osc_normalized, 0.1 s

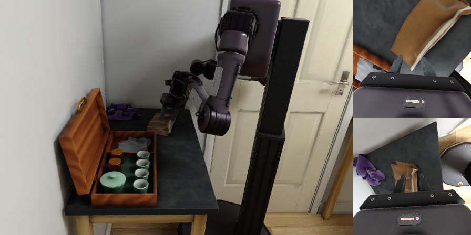R 347 -148 85, 35 6 -94, -92 -15 -35, 34. L 352 41 71, 28 1 -96, -70 -68 -21, 51. Base. Camera -9 1132 600, 25 -87 -41, -95 -30 6

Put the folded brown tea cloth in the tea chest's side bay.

[0.004, -0.009, 0.016, -0.007, 0.014, 0.006, 0.39, 0.022, -0.020, 0.001, -0.034, 0.019, 0.092, 0.02, 0.000, 0.000, 0.000]
